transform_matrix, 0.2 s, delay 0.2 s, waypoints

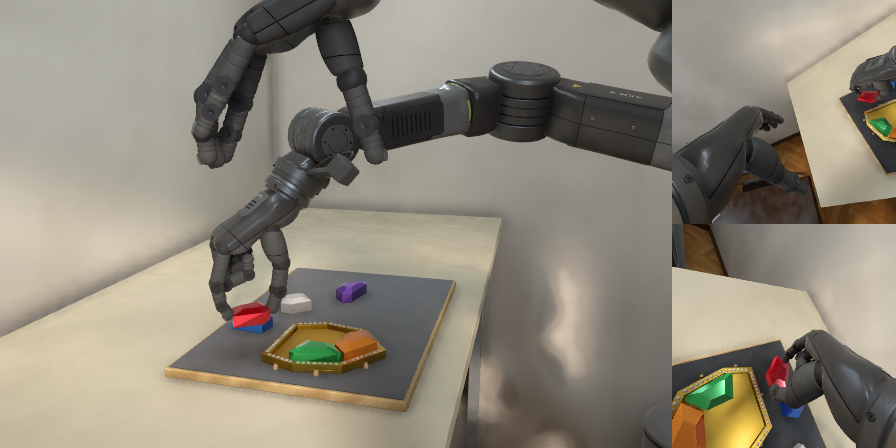R 692 -152 67, 0 0 -100, 86 51 0, 25, tips 15 19 124, 15 72 125, 7 44 63, -10 41 57, -22 41 52. L 585 69 277, 0 0 -100, -100 0 0, 96, tips 15 12 123, 21 -106 124, 4 -106 125, -13 -107 122, -28 -104 102. Camera 493 525 321, 13 -97 -22, -99 -13 -1
right matrix: -0.514 0.858 0.004 0.692 0.858 0.514 0.000 -0.152 -0.002 0.003 -1.000 0.067; gripper: 0.025; thumb: 0.015 0.019 0.124; index: 0.015 0.072 0.125; middle: 0.007 0.044 0.063; ring: -0.010 0.041 0.057; little: -0.022 0.041 0.052
left matrix: 0.001 -1.000 -0.004 0.585 -1.000 -0.001 0.000 0.069 0.000 0.004 -1.000 0.277; gripper: 0.096; thumb: 0.015 0.012 0.123; index: 0.021 -0.106 0.124; middle: 0.004 -0.106 0.125; ring: -0.013 -0.107 0.122; little: -0.028 -0.104 0.102

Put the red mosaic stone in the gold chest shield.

right matrix: -0.899 0.437 0.002 0.650 0.437 0.899 0.001 -0.141 -0.001 0.002 -1.000 0.062; gripper: 0.009; thumb: 0.016 0.036 0.120; index: 0.017 0.055 0.121; middle: 0.007 0.045 0.063; ring: -0.010 0.042 0.056; little: -0.022 0.042 0.051
left matrix: 0.001 -1.000 -0.003 0.585 -1.000 -0.001 0.000 0.068 0.000 0.003 -1.000 0.277
